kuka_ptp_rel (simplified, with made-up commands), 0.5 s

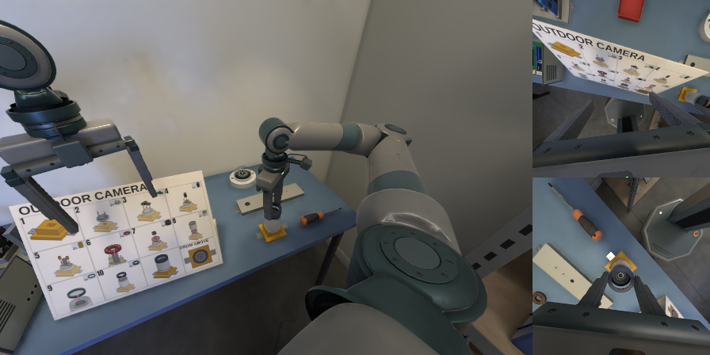R joints 82 75 -71 138 97 -99 -135, 395 -365 123, 0 0 -100, -31 95 0, 58. L joints 113 14 -86 97 -67 96 -95, 522 -19 289, 0 0 -100, 0 -100 0, 128. Torso joints 680. Base. Camera 117 -63 559, 57 -56 -60, -70 -72 0

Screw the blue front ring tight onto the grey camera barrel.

R: PTP_REL {A1 -1.40, A2 0.16, A3 -0.69, A4 0.15, A5 -1.75, A6 1.13, A7 -0.24}
R: GRIP(52.6)
